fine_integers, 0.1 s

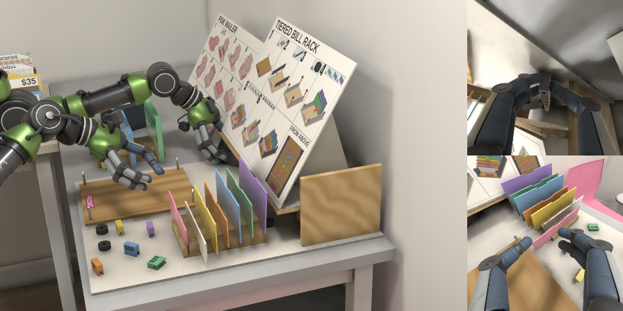R 519 -99 110, 64 -55 -54, -64 -76 3, 40, tips 0 -29 145, 12 28 147, -12 28 146. L 732 111 29, 26 -54 -80, 83 55 -10, 7, tips 0 12 144, 12 -12 146, -12 -11 146. Base. Camera 352 -1324 691, 25 88 -41, 95 -29 -5
51914,-9939,11038,23387,-8344,12696,4042,0,-2934,14546,1152,2814,14651,-1151,2822,14612,73222,11113,2919,11888,22894,-5154,703,0,1248,14372,1152,-1197,14610,-1151,-1132,14645,0,0,0

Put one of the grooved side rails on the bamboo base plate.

51910,-9951,11041,23386,-8345,12697,4010,0,-2988,14556,1152,2778,14644,-1152,2834,14605,72616,11430,2977,13840,21969,-5794,0,0,-1845,12477,1151,1593,13060,-1152,1790,12903,14,-5,-1
